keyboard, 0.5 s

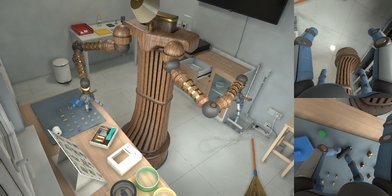R -461 1252 1400, -3 100 -1, 18 0 -98, 24, tips 0 -22 179, 145 0 158, 0 22 179, -144 0 160. L 750 1068 1276, 0 100 0, 23 0 -97, 195, tips 0 110 179, 110 0 179, 0 -110 179, -110 0 179. Base. Camera 1279, 4 62 79, 100 -6 0

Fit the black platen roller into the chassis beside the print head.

R> f1 x24 thumb 0 8 0 middle 0 -10 0 ring 1 0 1
